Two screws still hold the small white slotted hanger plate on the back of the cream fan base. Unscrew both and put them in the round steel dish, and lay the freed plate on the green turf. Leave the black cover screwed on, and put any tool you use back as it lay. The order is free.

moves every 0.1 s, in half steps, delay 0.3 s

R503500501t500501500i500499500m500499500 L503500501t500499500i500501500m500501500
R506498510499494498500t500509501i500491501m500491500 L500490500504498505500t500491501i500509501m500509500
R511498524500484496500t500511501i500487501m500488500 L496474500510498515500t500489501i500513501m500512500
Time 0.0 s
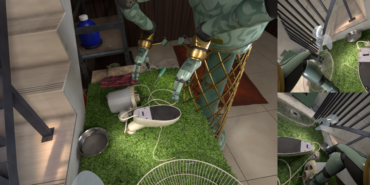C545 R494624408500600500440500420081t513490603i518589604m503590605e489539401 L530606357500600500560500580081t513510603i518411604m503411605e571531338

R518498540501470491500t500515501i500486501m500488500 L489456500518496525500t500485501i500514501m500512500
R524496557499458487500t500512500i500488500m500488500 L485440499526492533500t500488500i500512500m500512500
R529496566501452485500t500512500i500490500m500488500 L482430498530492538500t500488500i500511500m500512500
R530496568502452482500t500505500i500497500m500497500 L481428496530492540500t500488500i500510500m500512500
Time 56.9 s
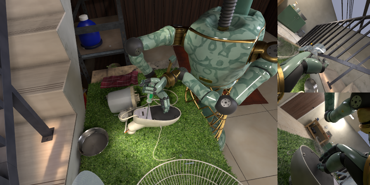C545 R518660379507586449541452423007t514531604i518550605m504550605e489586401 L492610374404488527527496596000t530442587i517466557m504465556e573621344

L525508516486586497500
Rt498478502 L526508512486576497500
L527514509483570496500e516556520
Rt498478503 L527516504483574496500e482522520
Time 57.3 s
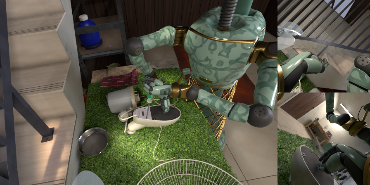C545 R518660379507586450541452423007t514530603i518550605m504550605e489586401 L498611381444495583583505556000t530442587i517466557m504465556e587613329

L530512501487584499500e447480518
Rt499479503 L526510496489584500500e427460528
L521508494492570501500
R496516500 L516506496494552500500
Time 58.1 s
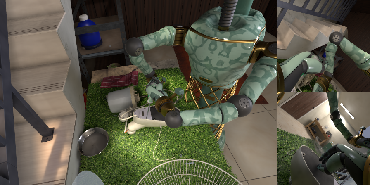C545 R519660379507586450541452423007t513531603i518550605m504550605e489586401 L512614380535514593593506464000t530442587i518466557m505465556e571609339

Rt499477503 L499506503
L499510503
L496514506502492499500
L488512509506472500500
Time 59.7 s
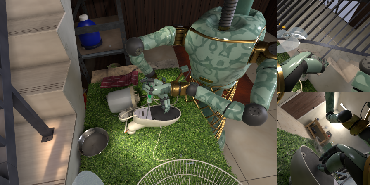C545 R519660379506586449542452423008t513530604i518550605m504550605e489586401 L494611377414490549550501587000t530442587i518466556m505465556e579618337

L497512480515444501500
L498508490509472501500
L500504500503500501500
Rt501478502 L502504512494528502500
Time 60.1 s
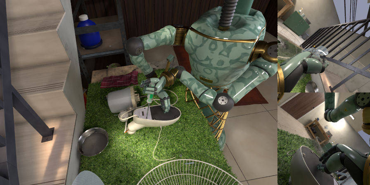C545 R519660379506586449542452423007t513530604i518550605m504550605e489586401 L491610369401488492494490599000t530442587i518466556m505465556e567623357

L505506519490556502500
Rt500477502 L513506527485584501500
Rt499477503 L518508531483598500500
L526508529483598500500
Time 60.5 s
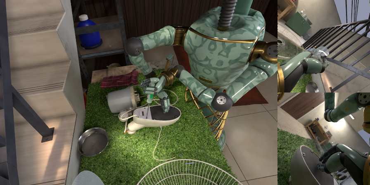C545 R518660379507586449541452423007t514530604i518550605m504550605e489586401 L491610372401488511512493599000t530442587i517466557m504465556e570623350

L531508525483594500500
R498512501t499478503 L529508519484584498500
L527510513484572498500
Rt498478502 L524514508483568496500e512554521
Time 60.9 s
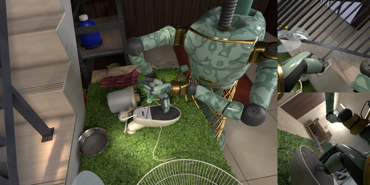C545 R518660378507586450541452423008t514530604i518550605m504550605e489585401 L497611380434492574574504567000t530442587i517466557m504465556e585614330

R498512501 L527514503483574496500e480522521
L530512501487584499500e445482519
L525510497489582500500e424456525
R494514500t499480502 L518508495491570499500e417456540
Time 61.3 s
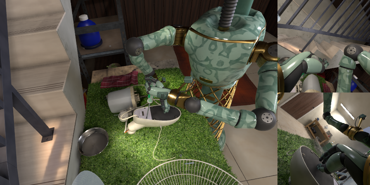C545 R519660378506586450542452423009t513529604i518550605m504550605e489585401 L505613381482505598598507518000t530442587i518466557m505465556e588619332

Rt499480503 L515506494494552500500
L510504498498528501500
hold
hold
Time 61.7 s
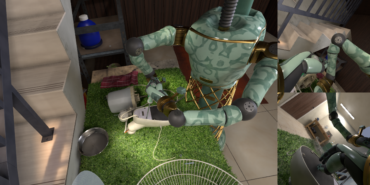C545 R519660379507586450541452423008t513529603i518550605m504550605e489586401 L511614380532513594594506467000t530442587i518466557m505465556e572610339

hold
L499508503
L498512507500498500500
L490512508504478499500
L482510509510456498500
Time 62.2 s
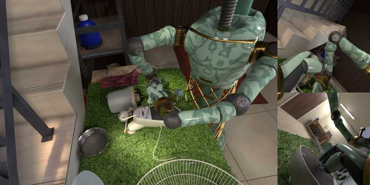C545 R519660379507586450541452423007t513530604i518550605m504550605e489585401 L512614379535513593593506464000t530442587i518466557m505465556e571610340

L472510511514436497500
L464508507518420495500e576556481
L465508505518418497500e559544492
Rt500480502 L468504501520426501500
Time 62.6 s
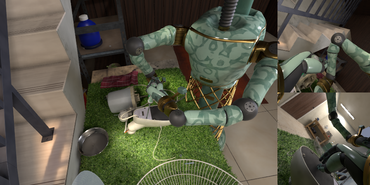C545 R519660379506586450542452423008t512529604i518550605m504550605e489586401 L509614381512511599599508487000t530442587i518466556m505465556e582615333

L471502496522434502500i500498496m500501497e496466484
R493516498 L473504491522432502500i499498495m500502495e475476501
L474506488520422501500i499499494m500502493e456506525
L474508482519412499500i499499493m500500493e442538554
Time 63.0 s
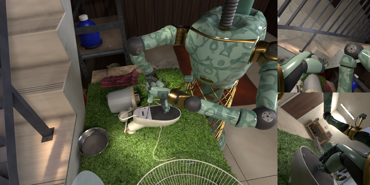C545 R519660379506586449542452423008t512530604i518550605m504550605e489586401 L501612382456501590589508544000t530442587i518466556m505465556e588614329

R497512499 L475508475521404498500m500499493
L480510469523400500500i500499493m500498494
R495514498 L489512472522412500500
L497512482515432501500
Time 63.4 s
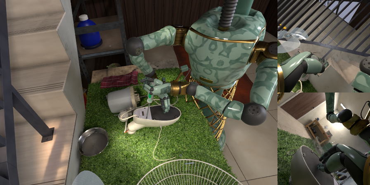C545 R519660379506586450542452423007t513530604i518550605m504550605e489586401 L494611377413490548548501588000t530443588i516467555m505468553e576619340

L501508491509462501500e477510556
L500504496e498512522
Rt499478502 L501504504500518500500
L504506516494546500500
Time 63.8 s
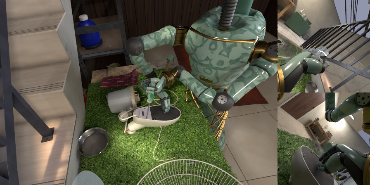C545 R519660379506586449542452423007t513530604i518550605m504550605e489586401 L492610370401487491492490599000t530443588i516468555m504468552e566623357

L507506525487574499500
L515508533482594498500
L523508532482600498500
Rt497478503 L526508524484596498500e574456425
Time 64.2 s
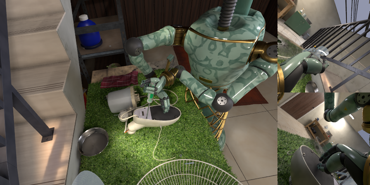C545 R518660379507586450541452423007t514530603i518550605m504550605e489586401 L492610372402487513514493599000t530443588i516468555m504468552e573622346

Rt497478503 L529508521484588498500
L532508516484580498500
L529512508483574496500
L529516502483576496500e487520516
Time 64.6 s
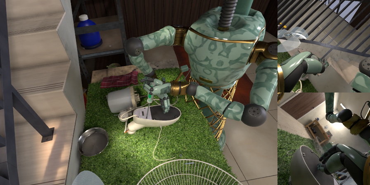C545 R518660378507586450541452423007t514530603i518550605m504550605e489586401 L497611380435493575575504566000t530443588i516468555m504468552e587614330

L530514501484582498500e453478512
R496514500 L527510498487584499500e427458522
L519508493489574498500e420454537
L514506491493556498500
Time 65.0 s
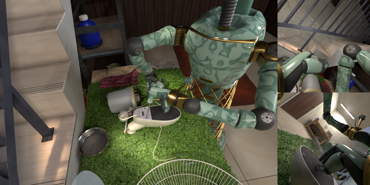C545 R519660379506586450542452423008t512529604i518550605m504550605e489586401 L506613382486506599599507513000t530443588i516468555m504468552e585617332

L509504495497532499500
hold
R497512499
hold
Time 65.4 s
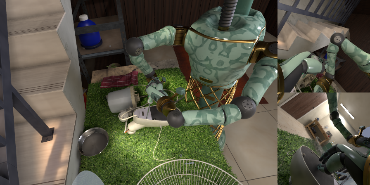C545 R519660379507586450541452423007t513530604i518550605m504550605e489586401 L511614380533513593594506466000t530443588i516468555m504468552e571609339

hold
hold
Le500510506
hold
L500508504
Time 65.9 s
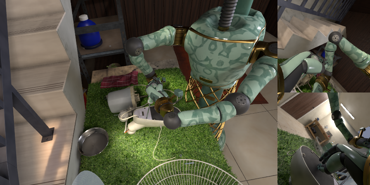C545 R519660379507586450542452423008t513530604i518550605m504550605e489586401 L512614379535513593593506464000t530443588i516468555m504468552e570609340

L495514510497496499500
L489512511502476499500
L481510512508452499500
L472510511514432497500e580552467
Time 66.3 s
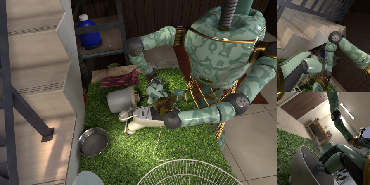C545 R519660379506586450542452423008t513530604i518550605m504550605e489586401 L512614380535513593593506464000t530443588i516468555m504468552e571610340

L468510506518420497500e577556483
R493514498 L466508500519420499500e555532487
Rt500479502 L469504497522428500500
L473502496522434502500
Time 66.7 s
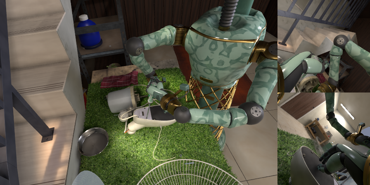C545 R519660379506586449542452423008t512529604i518550605m504550605e489586401 L507614383495509599600508504000t530443588i516468555m505468552e586619333

L474504493520432501500e471466498
R496514500t499479503 L476506488520424501500e456504525
Rt499479503 L475508480521414498500e443536554
L474508476521404498500
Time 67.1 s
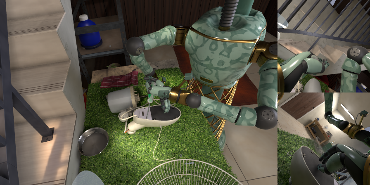C545 R519660379507586450542452423007t513530604i518550605m504550605e489586401 L499612381445497583583508556000t530443588i516468555m505468552e586612329

Rt499480503 L480510471522400500500
Rt500480503 L488512475519414499500
L494512479517432500500e458522591
L497508486511460500500e479516557
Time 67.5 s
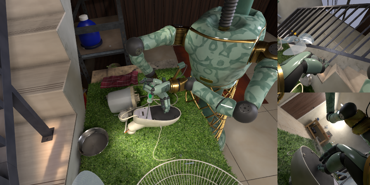C545 R519660379506586450542452423007t512530604i518550605m504550605e489586401 L492610375405488530530498595000t530443588i516468555m505468552e571620346

L501506497504488500500
L507504506499518503500
R497512497t499478502 L504506516494546500500
L509506524487574501500
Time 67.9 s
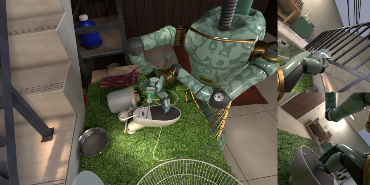C545 R519660379506586449542452423006t513531604i518550605m504550605e489586401 L491610369401488489490490599000t530444588i516468554m504468552e566623358

Rt498477502 L518508531483594500500
L523508532482600498500
Rt498478503 L523508527483596496500e572454425
L529508521484588498500
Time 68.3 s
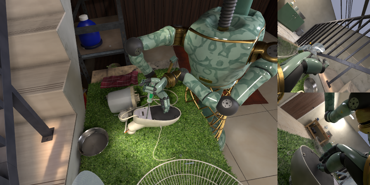C545 R518660379507586450541452423007t513530603i518550605m504550605e489586401 L493610374406487530531497595000t530444588i516468555m504468552e576619339

Rt498479503 L530508516484578498500
L528512511483570496500
Rt498480503 L526514505483572494500e493530520
L530514501483582496500e456486515
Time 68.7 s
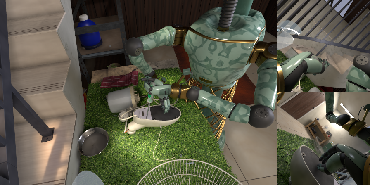C545 R518660379507586450541452423007t514530603i518550605m504550605e489586401 L499611381446495584584506554000t530444588i516468555m504468552e589615329

L529510497487586499500e429464523
Rt499481503 L522506490491576499500
R496514500t499481503 L518506491493560498500
L512506498496534500500
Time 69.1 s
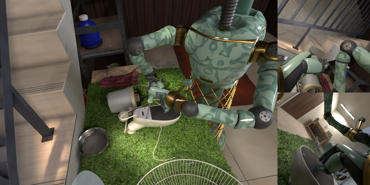C545 R519660379506586450542452423008t512530604i518550605m504550605e489586401 L508614382501509600600507499000t530444588i516468555m504468552e581615333

R497514499 L504504500
hold
R497514497
Rt499479503 L499504503
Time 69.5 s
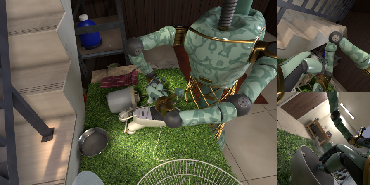C545 R519660379507586450541452423006t513531604i518550605m504550605e489586401 L512614380535514593593506464000t530444588i516468555m504468552e571610339

L498508505499502498500
Rt498478502 L493512505501496497500
L487510505506474498500
L480510510510450498500
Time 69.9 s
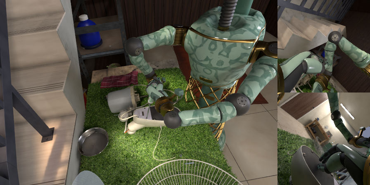C545 R519660379506586450542452423006t513531604i518550605m504550605e489586401 L512614380535514593593506464000t530444588i516468555m504468552e571610340

Rt499478503 L470510511514430497500e581552467
L464510505518418495500e575554482
Rt499479503 L465506498521418498500e553532488
Rt500480503 L469504497522428500500e521486483
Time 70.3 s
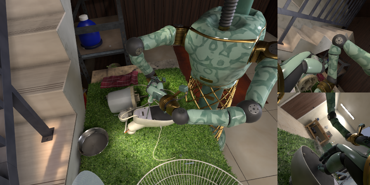C545 R519660379506586449542452423007t512530603i518550605m504550605e489586401 L508614383502510599600508497000t530444588i516468554m505468552e583616333

L473504497520434503500e491462486
Rt500480503 L474504493520430501500e469476503
L475506484522420500500e452510531
Rt499480503 L472508478521412498500e439540560
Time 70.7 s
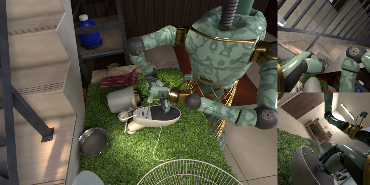C545 R519660379506586450542452423007t513530603i518550605m504550605e489586401 L499612382448498586585508552000t530444588i516468554m505468552e587614329

L475510475521404498500
L482510470522402500500
R495512498 L492512473520416501500
Rt500480503 L497512480515436501500
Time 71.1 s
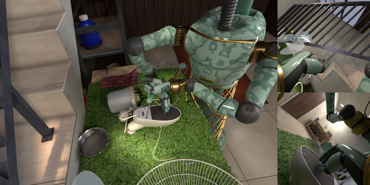C545 R519660379506586450542452423007t513531603i518550605m504550605e489586401 L492610375407489536536499593000t530444588i516468554m505468552e575619341

R497514497 L498508490509466501500e481510550
L499504498504494500500e503512514
L504504509498524501500
Rt499480503 L505506519492552501500
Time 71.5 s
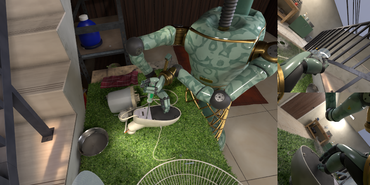C545 R519661379506586449542452423006t513531603i518550605m504550605e489586401 L491610369401487489490490599000t530444588i516468554m504468552e565623358

L510506526487578501500
L518508530485596499500
Rt499481503 L527510530482600498500
L530508523484596498500e572458430
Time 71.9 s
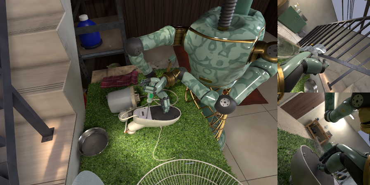C545 R518661379507586449541452423006t513531603i518550605m504550605e489586401 L492610374404488525525496597000t530443588i516468554m504468552e573622345

R497514499 L528508517486586497500e557488463
L529510515484578498500
L529512508483574496500e513538512
R499512498 L527514504483576494500e480512514
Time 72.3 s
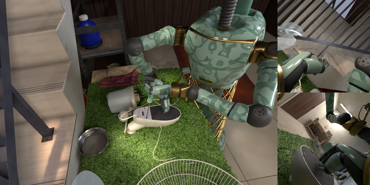C545 R518661379507586450541452423006t514531603i518550605m504550605e489586401 L498611381443495582582505557000t530443588i516468554m504468552e587614329

L530512499486584497500e446478516
L528508494489584498500e426458526
R495514498 L522508491491572499500e417456540
Rt499482503 L517506494494552500500
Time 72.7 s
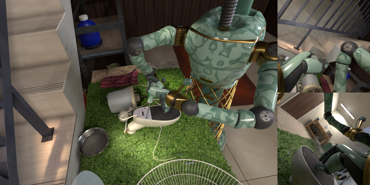C545 R519660379506586450542452423007t513531603i518550605m504550605e489586401 L507613382497508600600506502000t530444588i516468554m504468552e584616332

R497514499 L508506499496526500500
L503504503
hold
Rt499482504
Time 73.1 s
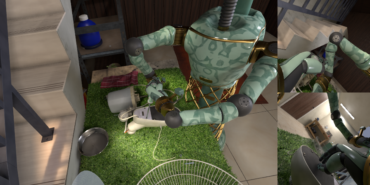C545 R518661379507586450541452423006t513531603i518550605m504550605e489586401 L511614380534514593593506465000t530443588i516468554m504468552e571609339

L499506503
L500510504
R499512496 L496512506502490499500
Rt499480503 L482510505507468497500
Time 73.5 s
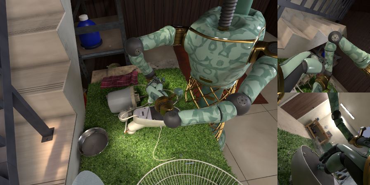C545 R518661379507586450541452423005t513532604i518550605m504550605e489586401 L512614380535514593593506464000t530443588i516468554m504468552e571609339

Rt499480502 L475508507512444498500
Rt499480502 L472510506516426498500e580554469
L467510504518416497500e572554485
Rt499480503 L465506498521418498500
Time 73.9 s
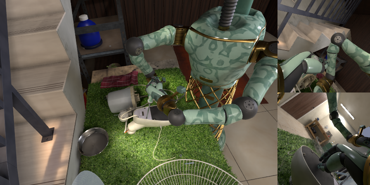C545 R519660379506586449542452423006t513531604i518550605m504550605e489586401 L509614382512511599599508487000t530443588i516468554m505468552e579613334

L469504497522422502500
R493516498 L469504492522422502500
L468504484523416500500
L472506478523410500500
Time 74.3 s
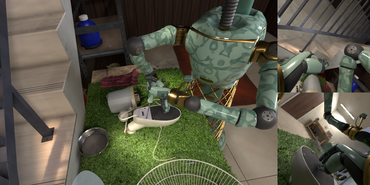C545 R519660379506586450542452423007t512531604i518550605m504550605e489586401 L500612382453500588588508547000t530443588i516468554m505468552e588616330

R497512497t499478502 L477508474522404500500e433558588
L482510469523400500500e426556614
R497514497t499478502 L487512471521412498500e436534612
R495514498 L494512479517432500500e450506588
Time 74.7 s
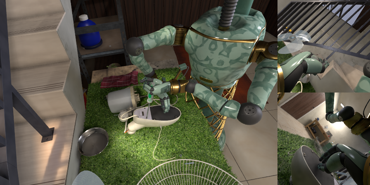C545 R519660379506586450542452423006t512531604i518550605m504550605e489586401 L493610376409488539540499592000t530443588i516468554m505468551e577621340

L499508492509460501500
L499504498504488500500
L505504507499520503500
L506504515494546502500
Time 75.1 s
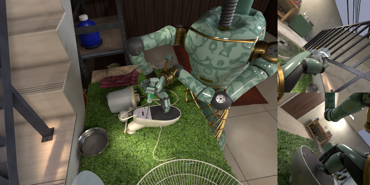C545 R519661379506586449542452423007t513530603i518550605m504550605e489586401 L491610369401488489491489599000t530444588i516468554m504468552e566623358

L510506526487574501500
Rt499480504 L513508534482594498500
L523508532482598498500
L527508526484596498500
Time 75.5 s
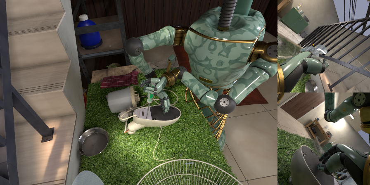C545 R518661379507586450541452423007t513531603i518550605m504550605e489586401 L492610373403487522522495597000t530443588i516468554m504468552e573622346

L529508521484590498500
Rt498480503 L530508516484580498500
L530512510483574496500e521544511
R499514498t498479502 L527514504483576494500e492526518
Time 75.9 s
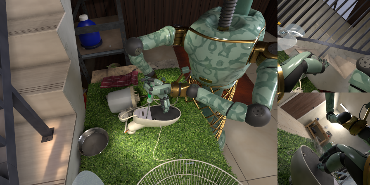C545 R518660379507586450541452423006t514531604i518550605m504550605e489586401 L498611381441494580580505559000t530443588i516468554m504468552e587613329

L532512499486584497500e454484515
L528510494489584498500e429460523
Rt499479503 L523508493489574500500e416456537
L518506495491558499500
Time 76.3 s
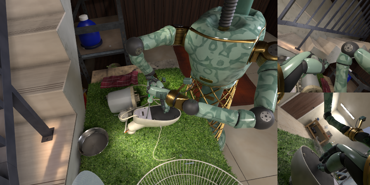C545 R519660379506586450542452423007t512530604i518550605m504550605e489586401 L506613382495508600600506505000t530444588i516468554m504468552e585616332

L511504496497532499500
hold
hold
R497512497
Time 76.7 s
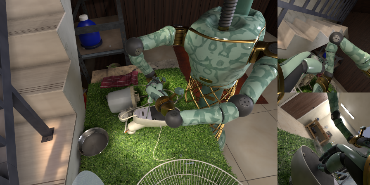C545 R519660379507586450541452423006t513531603i518550605m504550605e489586401 L512614380535513593593505464000t530443588i516468554m504468552e571609339

hold
R497512499
hold
Rt498478502 Le498510507
L499504503
L499510509497500499500
